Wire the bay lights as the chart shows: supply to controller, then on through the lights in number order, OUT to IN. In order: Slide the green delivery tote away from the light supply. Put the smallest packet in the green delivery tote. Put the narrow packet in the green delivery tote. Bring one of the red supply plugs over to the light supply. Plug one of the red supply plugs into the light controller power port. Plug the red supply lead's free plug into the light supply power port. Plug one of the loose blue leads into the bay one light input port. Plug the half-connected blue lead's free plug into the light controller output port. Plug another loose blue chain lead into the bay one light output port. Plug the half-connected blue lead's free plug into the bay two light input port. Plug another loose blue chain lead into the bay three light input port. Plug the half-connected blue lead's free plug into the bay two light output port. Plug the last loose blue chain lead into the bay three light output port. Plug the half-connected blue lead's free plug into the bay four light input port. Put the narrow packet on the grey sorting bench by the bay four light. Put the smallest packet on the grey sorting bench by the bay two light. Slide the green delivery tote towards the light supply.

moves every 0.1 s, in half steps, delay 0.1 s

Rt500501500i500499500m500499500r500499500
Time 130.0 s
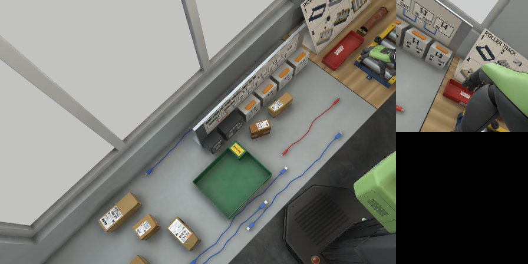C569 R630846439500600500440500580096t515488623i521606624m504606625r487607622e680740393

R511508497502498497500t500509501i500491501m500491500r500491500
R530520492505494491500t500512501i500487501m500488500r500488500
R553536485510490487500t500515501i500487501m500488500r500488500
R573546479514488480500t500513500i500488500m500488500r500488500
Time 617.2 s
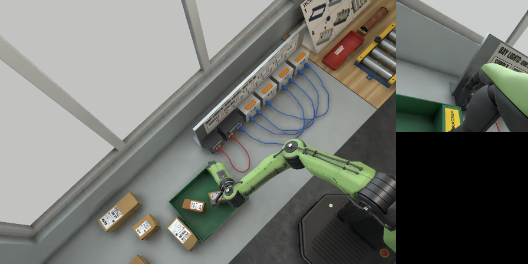C569 R457873334484596523468473591049t515503625i515591625m507543574r490540566e537819332

R505500487498518468500
R508498486496518467500
R511498486494516466500
R514500485493514465500
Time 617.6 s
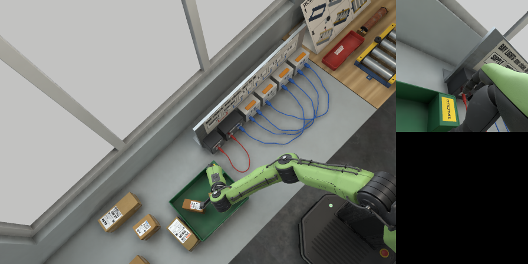C569 R459873331509597521475482595049t515503624i515591625m507543574r490540566e529819320

R519502483492514467500
R525504482490514466500
R527506481490512466500
R531508479488512465500
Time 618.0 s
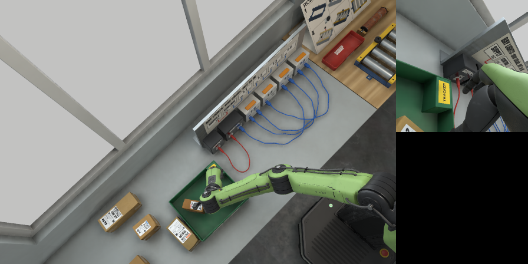C569 R464874328535593512481494598049t515503624i515591625m507543574r490540566e523816311

R533508480489512468500
R532506482490510471500
R529506482491506476500
R523504488492504481500
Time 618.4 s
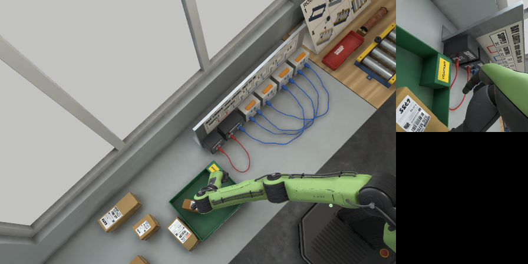C569 R471875323555584501489506599049t515503624i515591625m507543574r490540566e519813304

R516504493496504488500
hold
R501500498
hold
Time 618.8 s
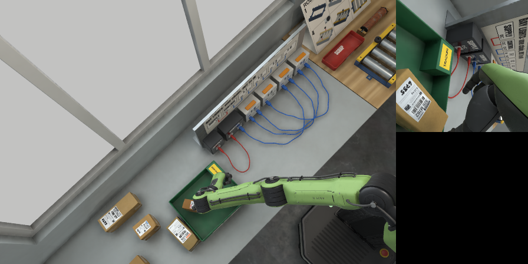C569 R474876322561580498491509599049t515503624i515591625m507543574r490540566e518811302

hold
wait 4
B504500501
B515500501
R498500499 B529500500
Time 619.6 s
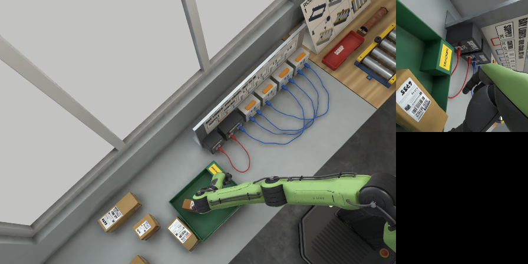C569 R473876321560580498491509599049t515503624i515591625m507543574r490540566e516811301

B537500500
B532500501
B517500501
hold
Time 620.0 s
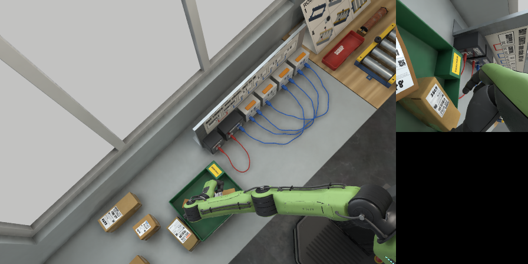C569 R462876311561579498491509599049t515503624i515591625m507543574r490540566e507811292

hold
hold
hold
hold
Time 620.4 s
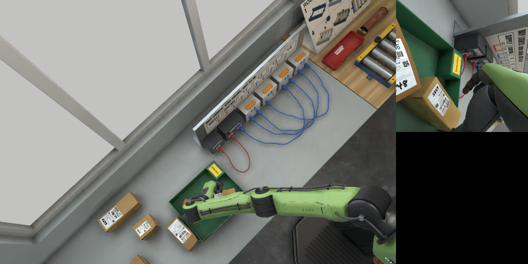C569 R464875313560580498491509599049t515503624i515591625m507543574r490540566e508811293

hold
hold
hold
hold
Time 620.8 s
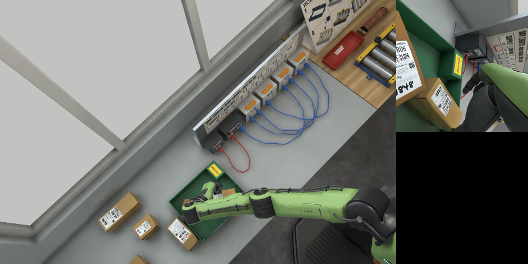C569 R464876312560580498491509599049t515503624i515591625m507543574r490540566e507811293

hold
R499510497504498505500
R503518499508494510500
R507528497510490515500
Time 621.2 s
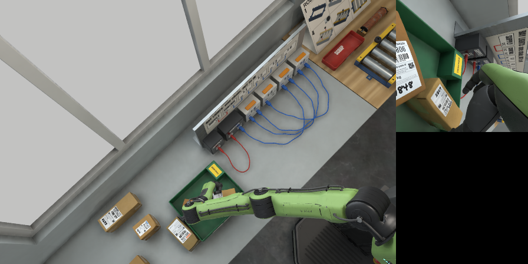C569 R463877312559581500490507599049t515503624i515591625m507543574r490540566e509814294

R505532496509490517500
R503532495507492516500
R501526498504494512500
R501522498500496507500
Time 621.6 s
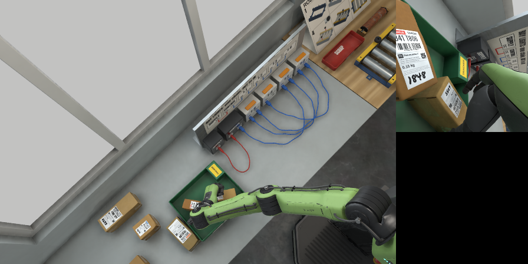C569 R464883312549587508483500599049t515503624i515591625m507543574r490540566e515820297

R501520498500498504500
R501514498
hold
R500500500
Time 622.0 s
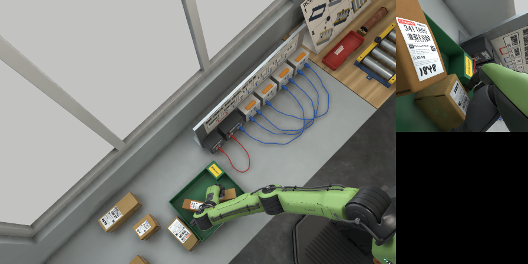C569 R464887312547588509482500598049t515503624i515591625m507543574r490540566e516821296

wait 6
R500498500t500504500i500495500
hold
Rt500504500i500495500
Rt500504500i500495500
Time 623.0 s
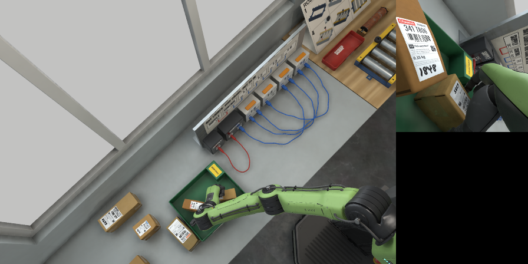C569 R464887312547588509482500598044t515506624i515586625m507543574r490540566e516821297

Rt500504500i500495500
Rt500504500i500495500
Rt500504500i500495500
Rt500504500i500495500
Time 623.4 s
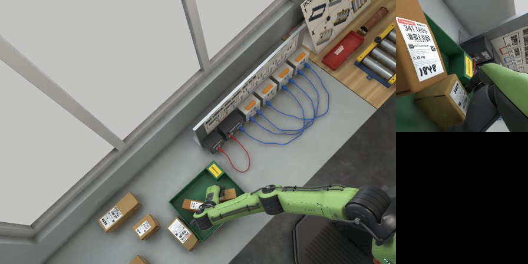C569 R464887312547588509482500598036t515510624i515580625m507543574r490540566e516821297

Rt500503500i500495500
Rt500504500i500495500
R500500500t500504500i500499500
Rt500504500i500501500
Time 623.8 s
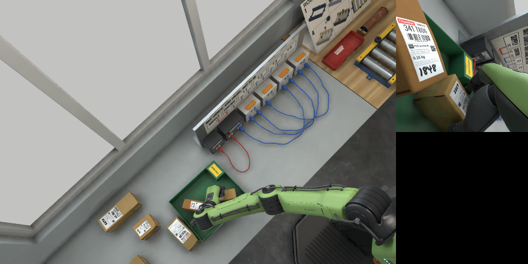C569 R464887312547588509482500598029t515515625i515576626m507543574r490540566e516821297

Rt500505499i500494499
Rt501514498i502484497m500500498r500500498
Rt502523495i503475494m500500497r500500497
Rt502525494i504475493m500500497r500500497
Rt502527494i503474493m500500497r500500497
Rm500500497r500500497
Rm500500497r500500497
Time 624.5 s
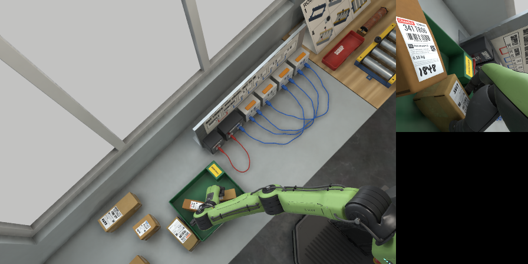C569 R464887312547588509482500598026t515517624i515572625m507543570r490540562e516821297

Rm500500497r500500497
R500492500
R500480500502500497500m500500497r500501498
R500472500500500493500
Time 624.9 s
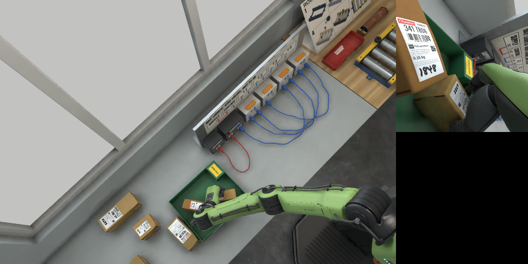C569 R464886312547588509482499598026t515517624i514572625m507543566r490540559e516821297

R498470499497502489500
R489466507496502488500m500501498r500501499
R474456520492502490500
R459448534492498498500
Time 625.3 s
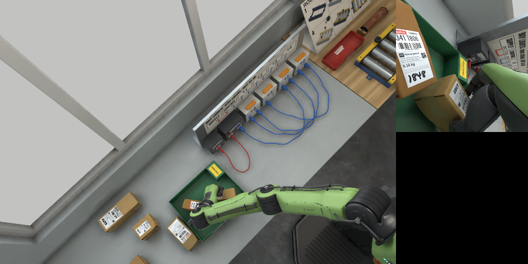C569 R463879313553584507483503598026t515517624i514572625m507544564r490542557e511816296

R449440542492496505500m500501499r500501499
R449436551497490510500
R453436556503484511500
R469454549507478509500
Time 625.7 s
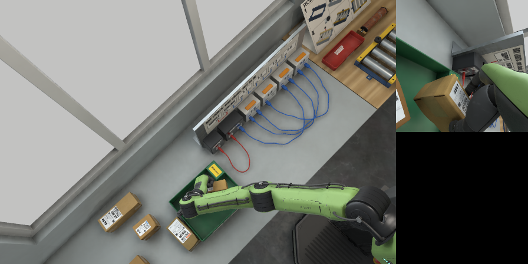C569 R453867322550586505478507597027t515517624i514572625m507545562r490543556e507808301

R491480534511474504500
R508504519514472499500
R516512512514474497500
R515512506509480496500
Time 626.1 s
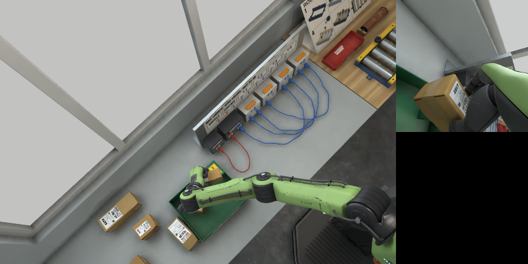C569 R451864329546586521460498592027t515517624i514572625m507545562r490543556e512812308

R511510504505486496500
R505508503504490498500
hold
hold
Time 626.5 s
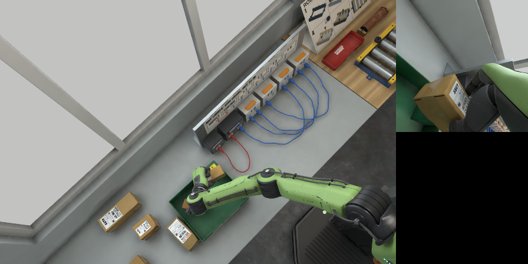C569 R453866330545584529452496587027t515517624i514572625m507545562r490543556e515814311

R501498498t501527493i504474492
hold
B498500500
B492500500
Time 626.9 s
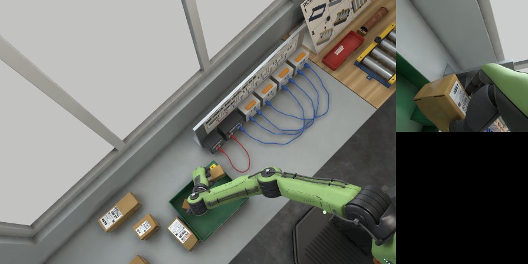C569 R453866330545584529452496587026t515518624i515573625m507545562r490543556e515814311

B483500500
Rt501526494 B474500500
B465500500
B458500500
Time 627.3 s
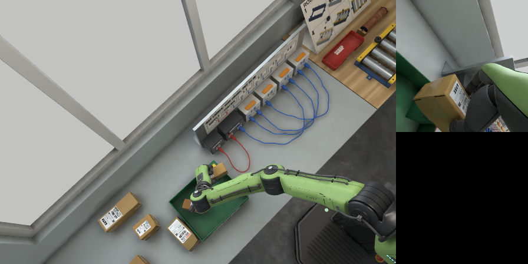C569 R458866335545584529452496587026t515517624i515572625m507545562r490543556e522814318

B450500500
B444500500
B437500500
B432500500
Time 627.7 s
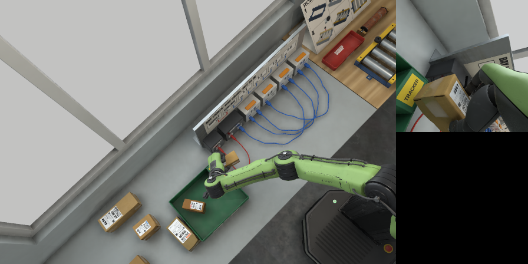C569 R473866350545584529452496587026t515517624i515572625m507545562r490543556e538814333

B429500500
B427500500
B426500500
B425500500
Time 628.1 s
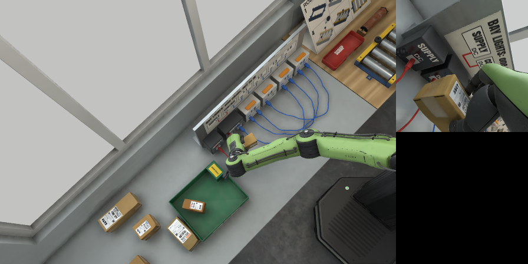C569 R495866370545584529452496587026t515517624i515572625m507545562r490543556e560814354

B427500500
B428500500
B432500500
B436500501
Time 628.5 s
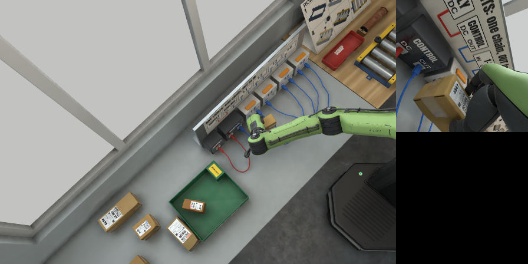C569 R517866391545584529452496587026t515517624i515572625m507545562r490543556e581814374

B442500501
B448500500
B456500500
B463500500
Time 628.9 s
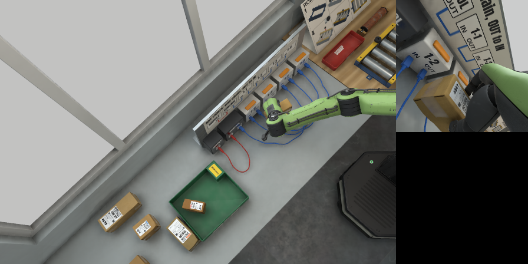C569 R534866407545584529452496587026t515517624i515572625m507545562r490543556e597814389

B472500500
B480500500
B490500500
hold
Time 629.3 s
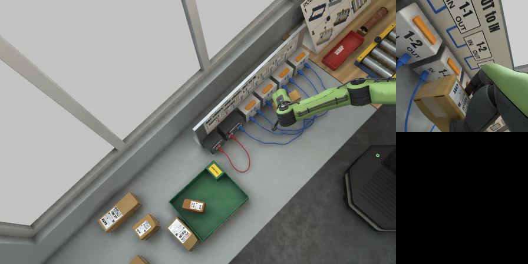C569 R542866414545584529452496587026t515517624i515572625m507545562r490543556e604814395

hold
hold
hold
hold
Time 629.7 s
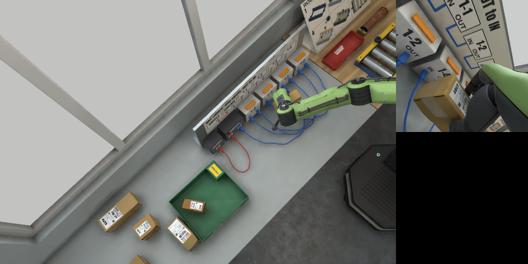C569 R541866414545584529452496587026t515517624i515572625m507545562r490543556e604814395

R503518502500494500500
R504542500498488499500
R504558500497484498500
R503560502496482500500
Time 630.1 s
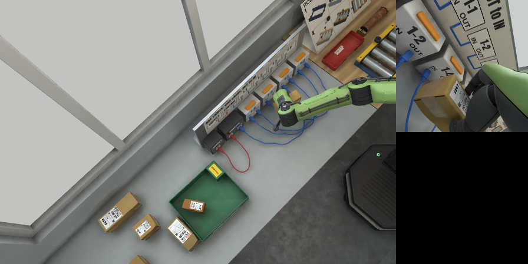C569 R542872414544584531447497585026t515517624i515572625m507545562r490543556e606816395

R503556499495484501500
R503546499496488502500
R500532500496492502500
R501524498496496502500
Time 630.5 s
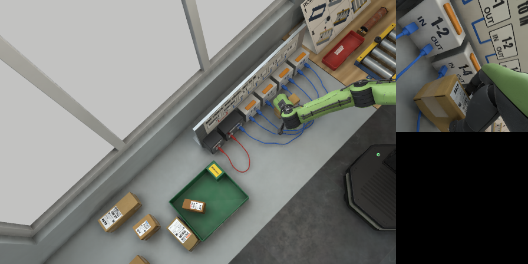C569 R542882415540585533439499579026t515517624i515572625m507545562r490543556e608820395

R499518497
R500514500498500503500
hold
R500502500
